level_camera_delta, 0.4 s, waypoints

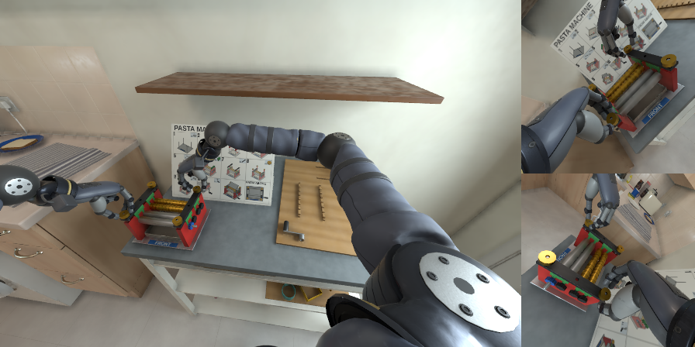R -218 409 432, 0 100 0, -99 0 14, 32, tips 15 23 124, 24 70 125, 6 70 125, -10 40 66, -21 39 60. L -402 409 326, 0 100 1, -37 1 -93, 12, tips 9 -34 123, 24 -63 126, 5 -59 124, -10 -43 56, -22 -42 51. Base. Head -33 39. Camera 548, 0 63 78, 100 0 0

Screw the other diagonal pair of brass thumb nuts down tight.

R501500500500500500501t500499500i500500500m500500500r500500500l501500499 L504500500499502500488t508473490i497517494m500513494r500500500l501500500 B500500499 E501500
